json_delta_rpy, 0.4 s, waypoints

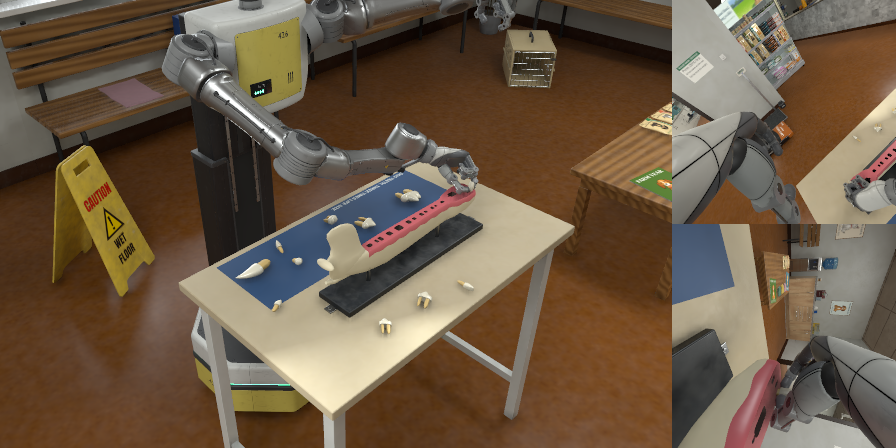R 631 269 132, 81 0 -59, 1 100 2, 2, tips 17 37 122, 19 63 124, 7 48 70, -11 46 62. L 586 340 551, 0 0 -100, -98 19 0, 28, tips 15 -20 122, 17 -81 123, 6 -47 81, -11 -44 72. Base. Camera 1480 -1031 1064, -60 56 -57, 69 72 -1

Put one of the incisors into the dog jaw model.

{"right": {"position": {"x": 0.1, "y": -0.1, "z": 0.6}, "rotation": {"roll": -0.1, "pitch": 0.1, "yaw": 0.0}, "grip": 0.05, "thumb": {"thumb_x": -0.1, "thumb_y": -1.7, "thumb_z": 0.2}, "index": {"index_x": 0.0, "index_y": 2.2, "index_z": 0.1}, "middle": {"middle_x": 0.0, "middle_y": -0.9, "middle_z": 0.4}, "ring": {"ring_x": 0.0, "ring_y": -0.4, "ring_z": 1.4}}, "left": {"position": {"x": 30.2, "y": -41.9, "z": -73.3}, "rotation": {"roll": 1.5, "pitch": -1.6, "yaw": -7.9}, "thumb": {"thumb_x": -0.2, "thumb_y": 0.2, "thumb_z": 0.0}, "index": {"index_x": -0.1, "index_y": 0.0, "index_z": -0.2}, "middle": {"middle_x": 0.0, "middle_y": 0.0, "middle_z": 0.2}, "ring": {"ring_x": 0.0, "ring_y": 0.0, "ring_z": 0.1}}, "base": {"forward": 0.1, "left": -0.1, "turn_left": 0.0}}
